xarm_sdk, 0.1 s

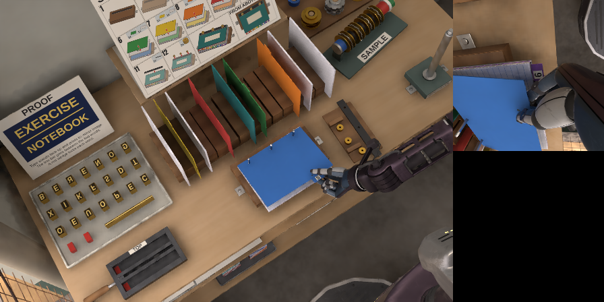R 439 -129 70, 85 50 -17, -19 -2 -98, 0, tips 12 35 105, 19 45 105, 3 44 105, -9 36 47, -18 35 43. Base. Camera 140 264 1413, 34 -18 -92, -64 -76 -9
arm.set_servo_cartesian([439.4, -129.0, 70.4, -100.1, 4.4, -60.3])
arm.set_gripper_position(0)
arm.move_thumb(11.9, 35.2, 104.9)
arm.move_index(19.1, 45.0, 105.3)
arm.move_middle(2.9, 44.4, 105.3)
arm.move_ring(-8.8, 36.2, 47.3)
arm.move_little(-18.2, 34.6, 43.1)
base.move(0.0, 0.0, 0.0)

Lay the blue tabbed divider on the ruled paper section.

arm.set_servo_cartesian([439.5, -128.9, 73.1, -100.1, 4.4, -60.3])
arm.set_gripper_position(21)
arm.move_thumb(11.9, 32.2, 104.9)
arm.move_index(20.1, 49.0, 105.3)
arm.move_middle(3.9, 48.4, 105.3)
arm.move_ring(-9.1, 35.6, 46.8)
arm.move_little(-17.6, 33.8, 43.8)
base.move(0.1, 0.2, 0.0)
